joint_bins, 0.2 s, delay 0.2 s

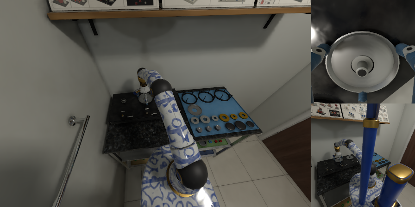R joints -14 58 1 57 -2 65 10, 658 146 93, 1 -1 -100, 100 8 1, 120, tips 0 -69 147, 59 33 147, -59 33 148. Torso joints 577. Base. Camera 17 141 757, 64 -9 -76, -13 -99 0

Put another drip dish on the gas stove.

128 125 128 127 128 131 128 238 128 122 128 133 131 128 124 131 128 128 128 128 128
